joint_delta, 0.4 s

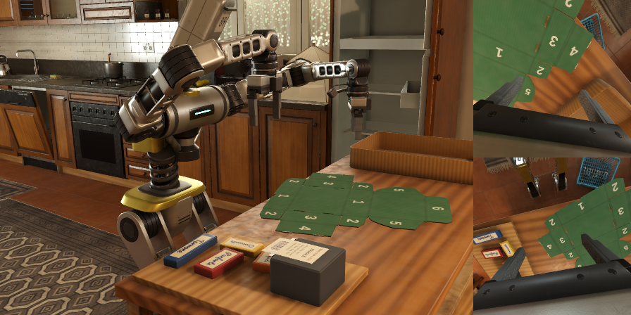R joints 124 17 -88 97 -56 97 -97, 341 -8 1142, 0 0 -100, 0 100 0, 110. L joints 121 64 -112 90 -77 96 -127, 449 381 1038, 0 0 -100, -47 88 0, 110. Torso joints 386. Base. Camera 1086 -1204 1405, -56 79 -26, 82 57 -3

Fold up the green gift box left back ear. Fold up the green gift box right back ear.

R438505458478389445440420 L470505494485484470478424 B500500500
